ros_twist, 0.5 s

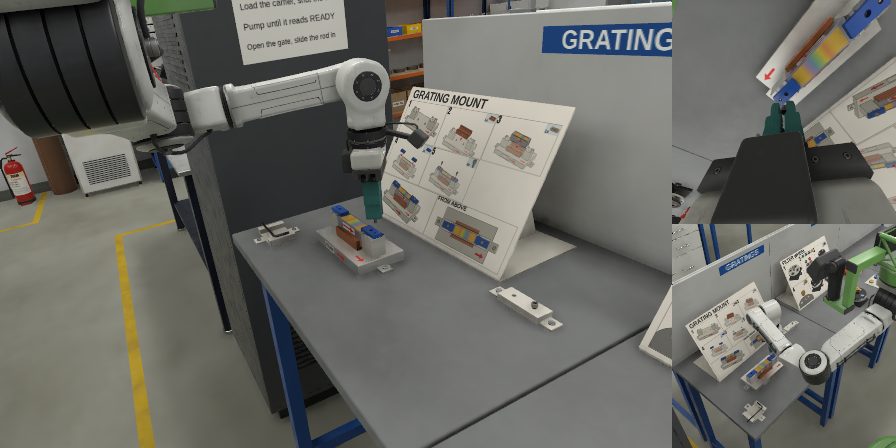R 677 291 110, 1 0 -100, 46 89 0, 8. Base. Camera 425 -443 447, 21 88 -42, 95 -28 -11

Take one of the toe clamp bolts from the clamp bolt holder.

twist: {linear: {x: -0.007, y: 0.009, z: -0.020}, angular: {x: 0.01, y: 0.01, z: 0.03}}
gripper: {position: 0.000}
cmd_vel: {linear: {x: 0.000, y: 0.000}, angular: {z: 0.000}}
